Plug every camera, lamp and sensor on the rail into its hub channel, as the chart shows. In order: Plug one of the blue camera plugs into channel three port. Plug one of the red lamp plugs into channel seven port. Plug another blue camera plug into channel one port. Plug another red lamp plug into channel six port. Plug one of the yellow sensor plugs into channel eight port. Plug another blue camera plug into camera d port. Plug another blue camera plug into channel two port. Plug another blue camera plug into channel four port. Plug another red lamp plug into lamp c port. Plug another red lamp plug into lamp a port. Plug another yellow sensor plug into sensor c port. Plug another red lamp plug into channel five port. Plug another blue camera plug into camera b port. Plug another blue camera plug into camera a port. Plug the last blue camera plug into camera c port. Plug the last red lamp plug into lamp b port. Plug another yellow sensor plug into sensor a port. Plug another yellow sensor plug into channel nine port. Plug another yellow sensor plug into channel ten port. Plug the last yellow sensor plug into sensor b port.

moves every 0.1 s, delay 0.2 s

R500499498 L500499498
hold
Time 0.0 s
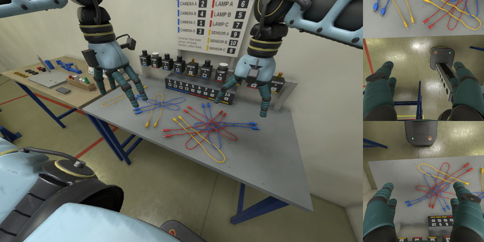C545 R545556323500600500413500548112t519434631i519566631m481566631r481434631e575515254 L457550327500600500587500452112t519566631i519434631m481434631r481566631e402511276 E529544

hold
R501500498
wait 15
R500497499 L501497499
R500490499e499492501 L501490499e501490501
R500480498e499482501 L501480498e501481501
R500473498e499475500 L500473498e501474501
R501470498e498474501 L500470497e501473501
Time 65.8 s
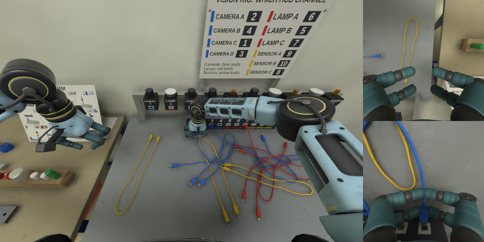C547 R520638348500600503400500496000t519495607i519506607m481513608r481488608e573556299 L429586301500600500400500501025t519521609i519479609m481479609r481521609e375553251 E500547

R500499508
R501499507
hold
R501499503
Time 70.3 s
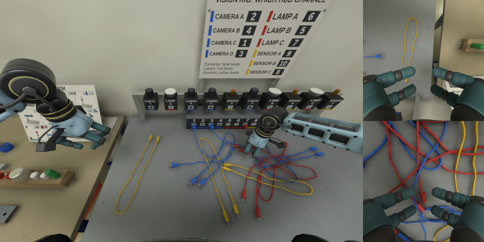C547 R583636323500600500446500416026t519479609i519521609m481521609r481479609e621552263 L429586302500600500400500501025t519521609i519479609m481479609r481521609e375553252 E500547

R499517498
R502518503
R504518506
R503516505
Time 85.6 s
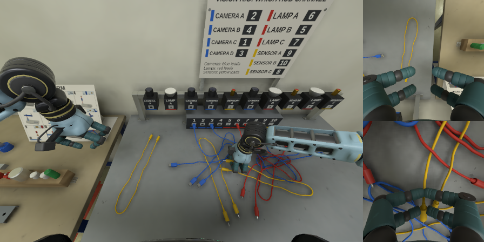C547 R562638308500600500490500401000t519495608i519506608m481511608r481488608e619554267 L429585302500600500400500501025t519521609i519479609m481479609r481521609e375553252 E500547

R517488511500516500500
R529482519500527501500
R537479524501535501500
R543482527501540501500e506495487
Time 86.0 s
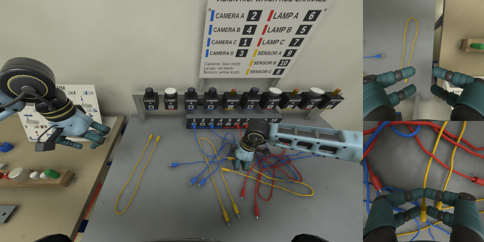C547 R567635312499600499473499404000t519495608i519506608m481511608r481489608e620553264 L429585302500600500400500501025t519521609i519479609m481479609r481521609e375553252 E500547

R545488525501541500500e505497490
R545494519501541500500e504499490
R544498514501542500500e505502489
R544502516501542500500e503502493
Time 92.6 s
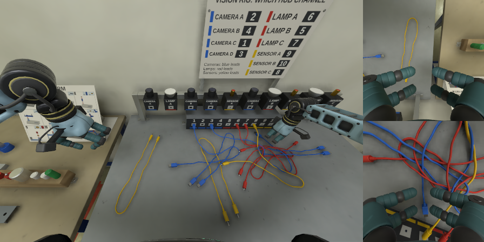C547 R621635339503600495413500450016t519484609i519516609m481517609r481483609e616556270 L429586302500600500400500501025t519521609i519479609m481479609r481521609e375553252 E500547

R498521500t500505500i500495500m500495500r500505500e483508521
R500516499498499498500t500505500i500495500m500495500r500505500
R500510499t500505500i500495500m500495500r500505500
R500505498t500505500i500495500m500495500r500505500
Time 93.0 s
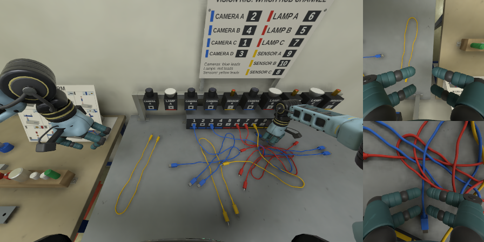C547 R621643339510598483415499447005t519490609i519511609m481511609r481489609e610559277 L429586301500600500400500501025t519521609i519479609m481479609r481521609e375553251 E500547

Rt500504500i500495500m500495500r500505500
Rt500503498i500495497m500495497r500505497
Rt500508494i500489491m500488491r500512491
Rt500512489i500483484m500482483r500518483
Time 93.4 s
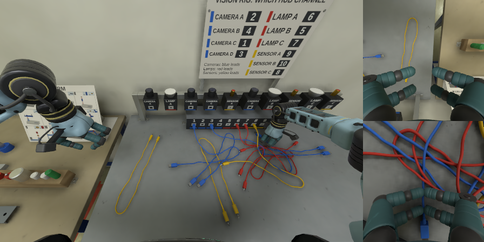C547 R621646339510598483415500447000t519494610i519507610m481507610r481493610e610560278 L429586301500600500400500501025t519521609i519479609m481479609r481521609e375553251 E500547

R500500499t500512489i500482483m500482482r500519482
Rm500482482r500518482
hold
hold
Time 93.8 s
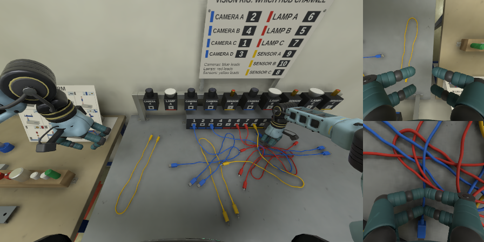C547 R621646339510598483415500447000t519496608i519505608m481506609r481494609e610560278 L429586301500600500400500501025t519521609i519479609m481479609r481521609e375553251 E500547

R502499498
R508500497
R515500494
R525501491
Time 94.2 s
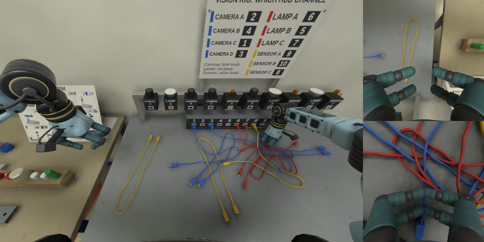C547 R621646339510598483415500447000t519496608i519505608m481506609r481494609e610560278 L429586301500600500400500501025t519521609i519479609m481479609r481521609e375553251 E500547

R531501488
R534501487
R530501489
R523500491
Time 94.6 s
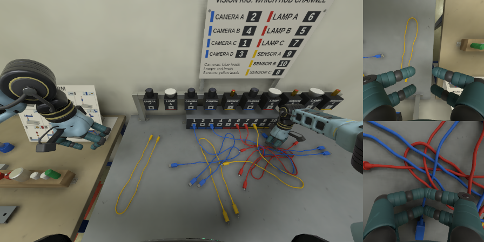C547 R630646336510598483415499447000t519496608i519505608m481506609r481494609e612561276 L429586301500600500400500501025t519521609i519479609m481479609r481521609e375553251 E500547

R515500494
hold
hold
hold
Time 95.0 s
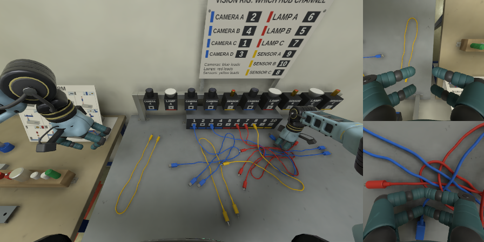C547 R638646334510598483415500447000t519496608i519505608m481506609r481494609e612562275 L429586302500600500400500501025t519521609i519479609m481479609r481521609e375553252 E500547

hold
R500493498t500510491i500484485m500483483r500517483
R499485500500500500500t500504495i500491491m500490489r500510489
R495476505503499502500t500492500i500505498m500504497r500496497
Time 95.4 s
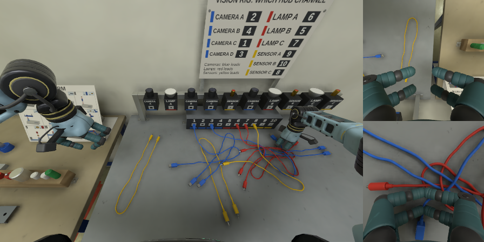C547 R638646333510598483415500447000t519496608i519505608m481506609r481494609e613562275 L429586302500600500400500501025t519521609i519479609m481479609r481521609e375553252 E500547

R489472510507498504500t500485501i500514501m500514500r500486500
R484474515510497506500i500515502m500515501r500485501
R483480517511496507500t500490501
R486487515509496506500m500505501r500495501
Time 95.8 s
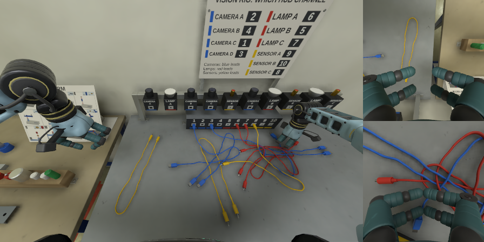C547 R636638336508599488416500446011t519486608i519512608m481512608r481487608e615557271 L429586301500600500400500501025t519521609i519479609m481479609r481521609e375553251 E500547

R490492511506497505500t500498500
R494496505503499503500
R497498502
hold
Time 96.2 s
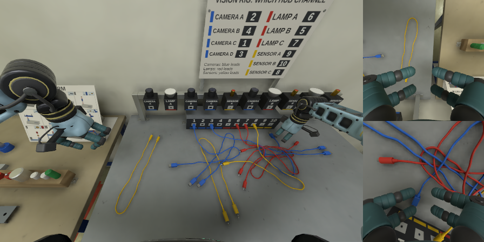C547 R631634342501600498418500443025t519479609i519520609m481520609r481479609e616556270 L429586302500600500400500501025t519521609i519479609m481479609r481521609e375553252 E500547

R499499499501500500500
hold
hold
hold
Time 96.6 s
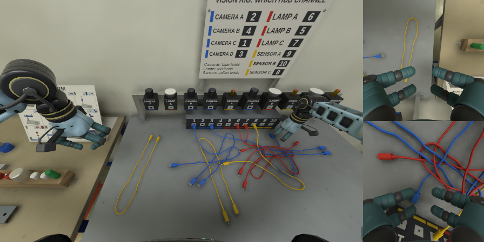C547 R631634342500600500418500443025t519479609i519521609m481520610r481479609e616556270 L429586301500600500400500501025t519521609i519479609m481479609r481521609e375553252 E500547

R500502500500505500500
R501506501500510500500
R501509503500515500500
R501511503500518500500
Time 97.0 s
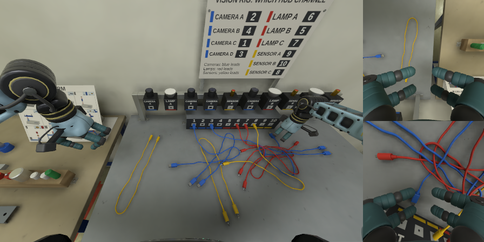C547 R631634342500600500416500445025t519479609i519521609m481520610r481479609e616557271 L429586302500600500400500501025t519521609i519479609m481479609r481521609e375553252 E500547

R501513503500520500500
R502514504501520500500
R502518503501517500500
R501522502501513500500
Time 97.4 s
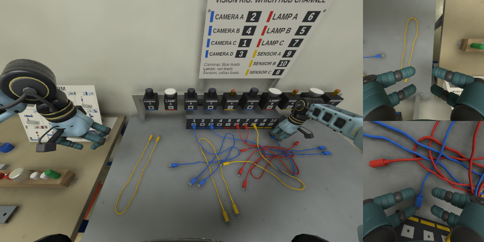C547 R632639344500600499406500465025t519479609i519521609m481520610r481479609e613560274 L429586302500600500400500501025t519521609i519479609m481479609r481521609e375553251 E500547

R501520500
R500515499
R500508499500501499500
R499503499
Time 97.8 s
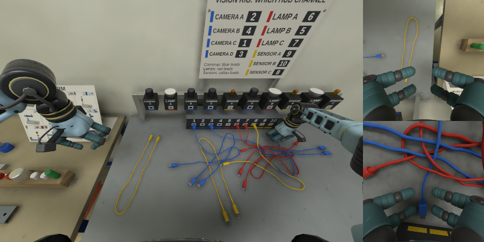C547 R632646345499600500402499479025t519479609i519521609m481520610r481479609e611563276 L429586301500600500400500501025t519521609i519479609m481479609r481521609e375553251 E500547

hold
R499501499500500500500m500501500
hold
R500501499
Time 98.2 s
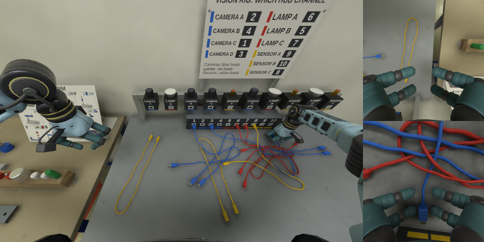C547 R632647345500600500402500480025t519479609i519520609m481520609r481480609e611564277 L429586302500600500400500501025t519521609i519479609m481479609r481521609e375553252 E500547

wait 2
Rt500505500i500495500m500496500r500505500
R500502499m500495500
Rt500505500
Rt500505500i500496500m500496500r500504500
Rt500504501i500496501m500496501r500504501
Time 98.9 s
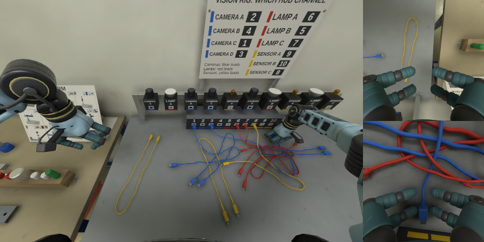C547 R632647345500600500402500480017t519484609i519517608m481517608r481484608e610564277 L429586302500600500400500501025t519521609i519479609m481479609r481521609e375553252 E500547

Rt500504501i500496501m500498501r500500501
Rt500504501i500496501m500501501
Rt500505500i500495500
Rt500505500i500495500r500499500
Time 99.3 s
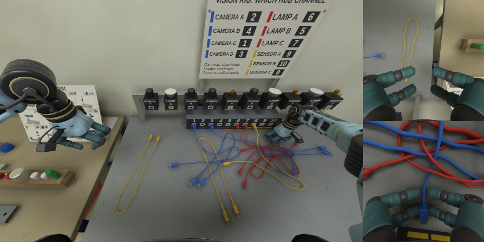C547 R633647345500600500402500480008t519489609i519512609m481515609r481485609e611564277 L429586302500600500400500501025t519521609i519479609m481479609r481521609e375553252 E500547

Rt500505500i500495500
Rt500505500i500495500
Rt500502499i500497498m500497499r500503499
Rt500507494i500489492m500488493r500512493
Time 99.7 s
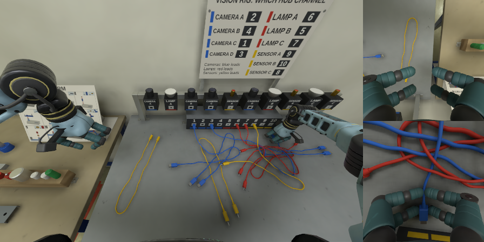C547 R633647345500600500402500480000t519493609i519509609m481515609r481484609e610564277 L429586302500600500400500501025t519521609i519479609m481479609r481521609e375553252 E500547

R499502498t500511490i500483485m500482486r500518487
R500498498t500512489i500481483m500481484r500519484
R500493498m500482485r500518485
R500486499
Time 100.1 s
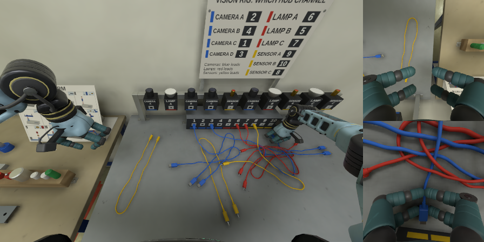C547 R632647345500600500402500480000t519495608i519507608m481513608r481487608e611564277 L429586302500600500400500501025t519521609i519479609m481479609r481521609e375553252 E500547

R499480499
R499479498
R499482498
R500488499
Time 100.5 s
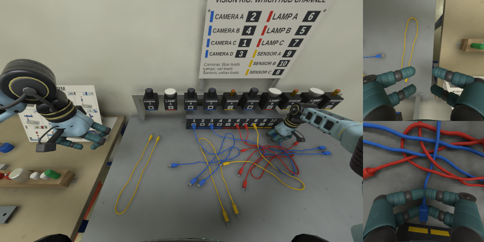C547 R632643345500600500402500480000t519495608i519506608m481513608r481487608e612561275 L429586301500600500400500501025t519521609i519479609m481479609r481521609e375553251 E500547

R500494499
hold
hold
R497490490
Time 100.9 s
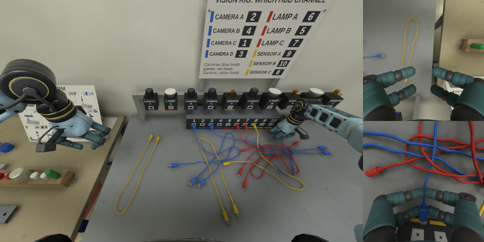C547 R632639345500600500402500480000t519495608i519506608m481513608r481487608e613560274 L429586302500600500400500501025t519521609i519479609m481479609r481521609e375553251 E500547

R493480481500501500500
R489466468
R485456459500502500500
R479450455499503500500
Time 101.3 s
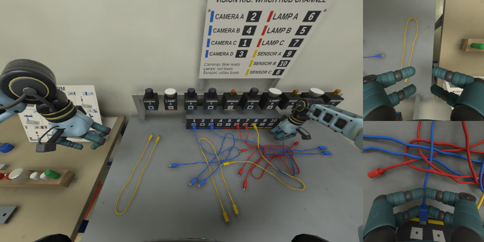C547 R631635341500600500402500480000t519495608i519506608m481513608r481487608e619556266 L429586301500600500400500501025t519521609i519479609m481479609r481521609e375553251 E500547

R472449457499503501500
R463451464499503501500
R454454471499504501500
R448456476498505501500
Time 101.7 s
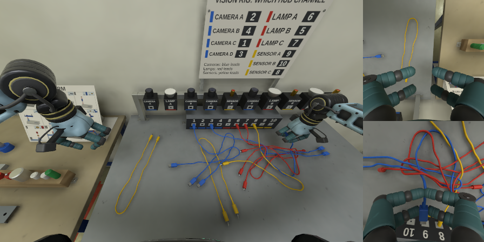C547 R623618327501600501401501483000t519495608i519506608m481513608r481487608e626553248 L429586302500600500400500501025t519521609i519479609m481479609r481521609e375553252 E500547

R445459481498505501500
R445469496498505500500
R447481514499505500500e490483533
R456499535499505501500
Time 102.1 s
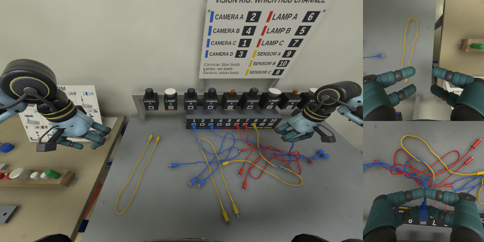C547 R605603319501600501401501489000t519495608i519506608m481513608r481487608e626552246 L429586302500600500400500501025t519521609i519479609m481479609r481521609e375553252 E500547

R467512549499504501500
R478517552
R485515548
R491509535502501501500
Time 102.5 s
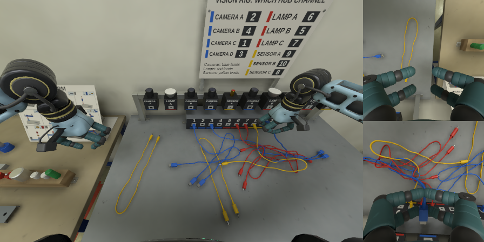C547 R591603332501600499400501494000t519495608i519506608m481513608r481487608e619546264 L429586302500600500400500501025t519521609i519479609m481479609r481521609e375553252 E500547

R496504523
R499501512
hold
hold
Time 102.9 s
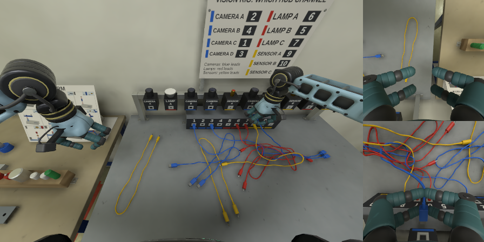C547 R588606344500600499400500496000t519495608i519506608m481513608r481487608e614546272 L429586301500600500400500501025t519521609i519479609m481479609r481521609e375553251 E500547

R500500500
hold
hold
hold
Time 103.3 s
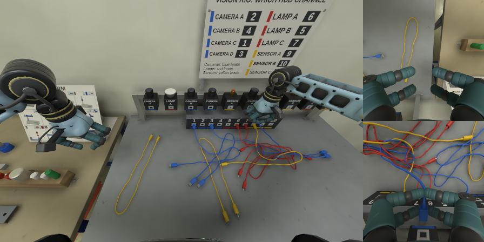C547 R588606345500600500400500496000t519495608i519506608m481513608r481487608e614546273 L429586301500600500400500501025t519521609i519479609m481479609r481521609e375553251 E500547

R499496506
R499494512
R498495515
R499497513
R499498510
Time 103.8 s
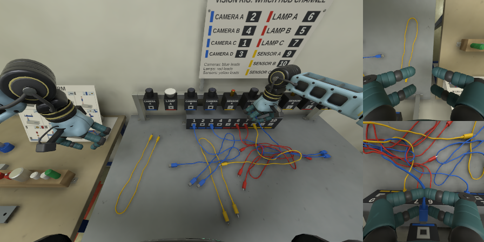C547 R588605348500600500400500496000t519495608i519506608m481513608r481487608e611546276 L429586302500600500400500501025t519521609i519479609m481479609r481521609e375553252 E500547

R500498508
R500499507
R500499506
R499500504
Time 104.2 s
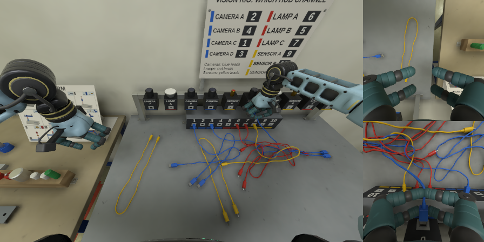C547 R588605352500600500400500496000t519495608i519506608m481513608r481487608e609546278 L429586301500600500400500501025t519521609i519479609m481479609r481521609e375553251 E500547

hold
hold
R500499501
hold
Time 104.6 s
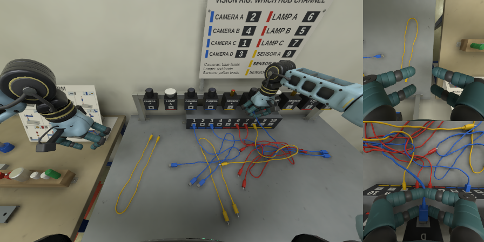C547 R588605353500600500400500496000t519495608i519506608m481513608r481487608e608546280 L429586302500600500400500501025t519521609i519479609m481479609r481521609e375553252 E500547

R500499501
R500500503
R500500506
R500500509
